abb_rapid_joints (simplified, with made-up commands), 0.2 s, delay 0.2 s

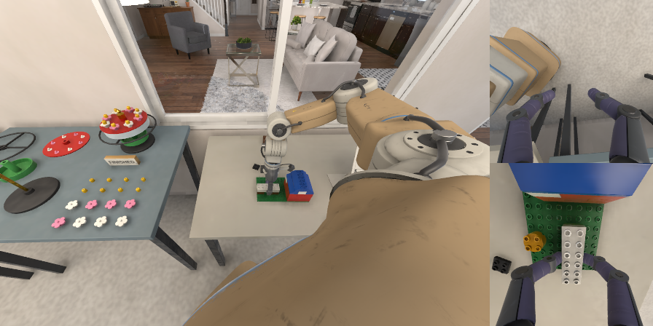R joints 76 62 -104 107 -65 -15 -4, 305 -393 43, 0 0 -100, -73 68 0, 24, tips 0 -19 145, 0 22 145. L joints 99 59 -114 130 -74 -8 22, 277 343 132, 0 0 -100, 73 68 0, 51, tips 0 34 146, 0 -33 146. Torso joints 491. Base. Head -42 48. Camera 78 -52 639, 49 -45 -74, -67 -74 0
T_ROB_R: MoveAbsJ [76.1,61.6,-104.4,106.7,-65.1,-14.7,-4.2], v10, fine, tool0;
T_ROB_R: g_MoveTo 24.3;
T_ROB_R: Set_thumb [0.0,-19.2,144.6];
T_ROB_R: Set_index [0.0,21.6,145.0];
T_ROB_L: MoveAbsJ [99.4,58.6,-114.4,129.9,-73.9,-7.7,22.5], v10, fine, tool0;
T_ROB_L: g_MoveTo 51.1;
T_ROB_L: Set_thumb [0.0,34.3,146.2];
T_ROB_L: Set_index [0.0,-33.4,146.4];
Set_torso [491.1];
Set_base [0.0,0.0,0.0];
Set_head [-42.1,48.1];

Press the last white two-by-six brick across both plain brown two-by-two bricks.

T_ROB_R: MoveAbsJ [76.7,62.1,-104.0,107.8,-66.2,-14.4,-3.5], v30, fine, tool0;
T_ROB_R: g_MoveTo 30.9;
T_ROB_R: Set_thumb [0.0,-24.1,145.2];
T_ROB_R: Set_index [0.0,25.5,145.7];
T_ROB_L: MoveAbsJ [99.6,58.7,-114.4,130.2,-74.0,-7.7,22.6], v10, fine, tool0;
T_ROB_L: g_MoveTo 51.7;
T_ROB_L: Set_thumb [0.0,33.7,145.4];
T_ROB_L: Set_index [0.0,-33.0,146.2];
Set_base [0.1,0.3,0.0];
